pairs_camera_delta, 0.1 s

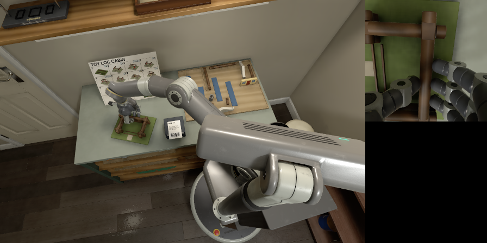R -310 -30 1227, 7 44 89, 23 -88 42, 14, tips 0 -20 175, 30 17 178, 0 17 178, -30 17 177. Base. Camera 1137, -7 -45 -89

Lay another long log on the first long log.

position x=+0 y=+0 z=+0 grip=-13 thumb thumb_x=+0 thumb_y=+4 thumb_z=-1 index index_x=+0 index_y=-2 index_z=+0 middle middle_x=+0 middle_y=-2 middle_z=-1 ring ring_x=+0 ring_y=-2 ring_z=-1 | base forward=+0 left=+0 turn_left=+0.0
